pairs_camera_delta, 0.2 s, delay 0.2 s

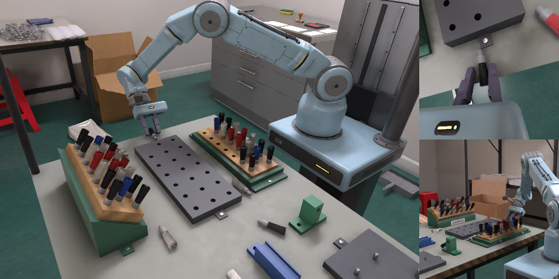R -192 -25 952, 31 93 -18, -89 21 -40, 25. Base. Camera 1307, 3 -85 -53

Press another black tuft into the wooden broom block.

position x=+0 y=+1 z=+1 grip=-25 | base forward=+0 left=+0 turn_left=+0.0
